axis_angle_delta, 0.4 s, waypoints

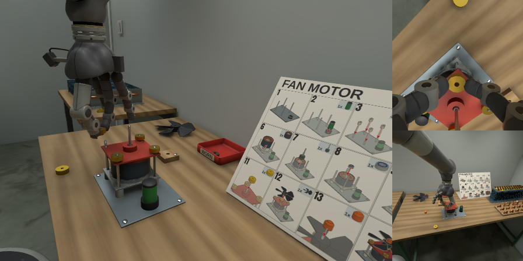R 404 -357 943, 4 3 -100, 79 61 4, 19, tips 0 -24 175, 30 95 176, 0 19 177, -30 96 176. Camera 223 -852 1111, 66 67 -33, 73 -69 5

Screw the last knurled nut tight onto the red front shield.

position: 0.8 -0.6 -0.2; gripper: 0.4; thumb: 0.0 0.9 -0.3; index: 0.0 0.0 0.0; middle: 0.0 -1.3 -0.4; ring: 0.0 0.0 0.0
